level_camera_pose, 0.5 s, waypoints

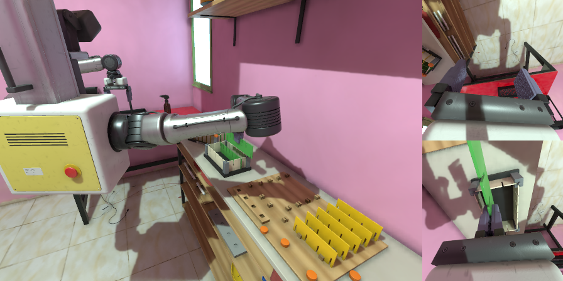R 124 382 850, 1 100 0, -91 1 -42, 2. L -470 221 1011, 0 100 0, -100 0 0, 94. Base. Camera 557, 0 41 91, 100 1 0
R531596462501600500409501458002 L383555503500600500400500500094 B500500500

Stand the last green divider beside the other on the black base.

R515602480501600500410501457000
